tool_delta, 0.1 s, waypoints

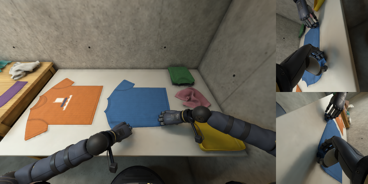R 171 601 285, 0 94 34, -100 0 0, 34, tips 15 22 124, 21 71 125, 4 70 125, -12 71 122, -28 72 109. L -83 602 212, -17 94 30, -87 0 -50, 34, tips 15 -22 124, 21 -71 125, 4 -71 125, -13 -70 122, -28 -70 109. Base. Head 0 49. Camera 621, 0 75 66, 100 0 0

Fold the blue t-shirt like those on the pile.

R500494500500500500499t500500500i500500500m500501500r500500500l500501500 L501506499500501500499t500500500i501501501m500500500r500500500l500497500 B500500499 E501500
